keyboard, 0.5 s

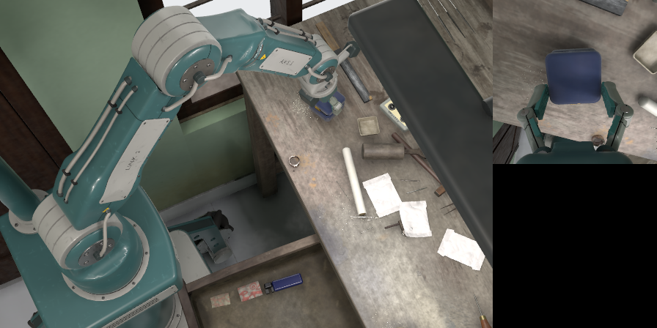R 65 1270 707, 13 98 13, 72 0 -69, 56. Camera 1312, -7 91 41, 100 7 0

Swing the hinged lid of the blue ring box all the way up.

> d6 r13 w6 k15 j14 x5
